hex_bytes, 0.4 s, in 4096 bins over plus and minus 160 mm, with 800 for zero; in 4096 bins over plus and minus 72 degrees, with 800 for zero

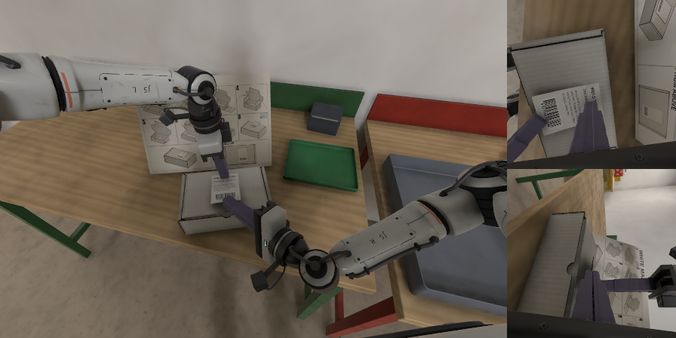R -62 452 293, -68 23 70, -4 -96 28, 0. L -83 450 387, 10 99 1, -13 0 99, 0. Base. Head -8 48. Camera 555, 0 74 67, 100 0 0

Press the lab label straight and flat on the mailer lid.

800800800800800800FF88178018E1800800800FF1800800800800800
